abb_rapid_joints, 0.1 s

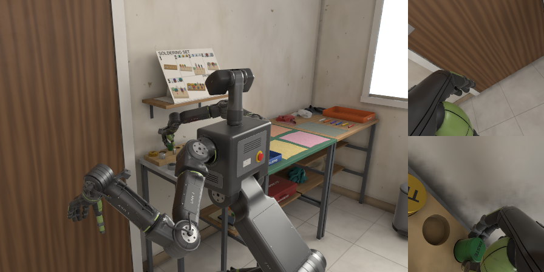R joints 96 28 -109 71 -120 64 -126, 658 -229 52, -2 -29 -96, 100 -8 1, 30, tips 15 22 125, 24 68 126, 6 67 124, -10 42 57, -22 41 52. L joints -48 42 94 114 90 -98 -24, 156 570 124, 0 0 -100, -100 0 0, 96, tips 15 12 123, 21 -106 124, 4 -106 125, -13 -107 122, -28 -104 102. Torso joints 322. Base. Camera -716 1004 711, 63 -71 -31, -75 -67 0
T_ROB_R: MoveAbsJ [96.5,28.3,-109.1,71.4,-120.3,64.5,-126.0], vmax, fine, tool0;
T_ROB_R: g_MoveTo 30.3;
T_ROB_R: Set_thumb [15.2,22.1,124.6];
T_ROB_R: Set_index [23.7,67.8,125.7];
T_ROB_R: Set_middle [6.1,67.1,124.4];
T_ROB_R: Set_ring [-10.1,42.4,57.4];
T_ROB_R: Set_little [-22.1,41.5,52.0];
T_ROB_L: MoveAbsJ [-48.1,41.9,94.2,114.0,89.7,-98.4,-24.3], vmax, fine, tool0;
T_ROB_L: g_MoveTo 96.0;
T_ROB_L: Set_thumb [15.0,12.0,123.1];
T_ROB_L: Set_index [21.1,-105.6,124.2];
T_ROB_L: Set_middle [4.0,-106.2,125.3];
T_ROB_L: Set_ring [-12.6,-106.9,121.5];
T_ROB_L: Set_little [-28.1,-104.4,102.2];
Set_torso [322.4];
Set_base [0.0,0.0,0.0];

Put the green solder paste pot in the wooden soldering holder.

T_ROB_R: MoveAbsJ [96.4,28.1,-109.1,71.5,-120.4,64.6,-125.7], vmax, fine, tool0;
T_ROB_R: g_MoveTo 15.1;
T_ROB_R: Set_thumb [15.3,29.5,123.0];
T_ROB_R: Set_index [23.1,63.2,124.6];
T_ROB_R: Set_middle [6.0,66.6,124.2];
T_ROB_R: Set_ring [-10.2,42.1,57.7];
T_ROB_R: Set_little [-21.6,41.0,52.3];
